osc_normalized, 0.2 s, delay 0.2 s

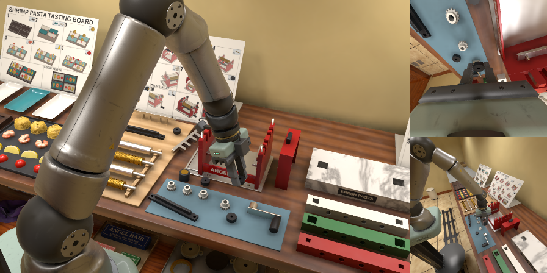R 473 -194 86, -8 -33 -94, 97 -26 1, 25. Base. Camera -286 -372 777, 76 28 -59, 35 -94 2

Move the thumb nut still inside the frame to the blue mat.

[-0.186, -0.127, -0.110, 0.000, 0.000, 0.000, 1.00, 0.000, 0.000, 0.000]
